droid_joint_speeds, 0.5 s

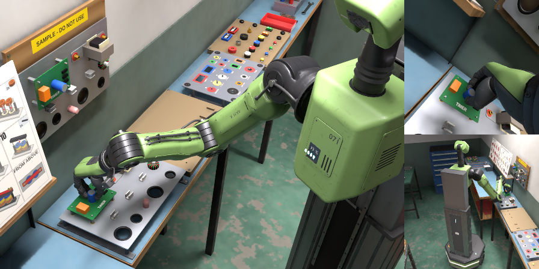R joints 8 33 110 -100 56, 466 -403 67, -5 -4 -100, 55 -84 1, 14, tips 16 30 124, 24 60 125, 6 58 125, -10 43 56. Torso joints 721. Base. Camera 774 451 1011, -47 -62 -63, -83 55 8

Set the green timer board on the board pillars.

[0.00, 0.00, 0.00, 0.00, 0.00, 0.80, -0.004, -0.037, 0.009, 0.001, 0.024, 0.006, -0.001, 0.020, 0.006, 0.000, 0.000, 0.000, 0.000, 0.000, 0.000, 0.000]
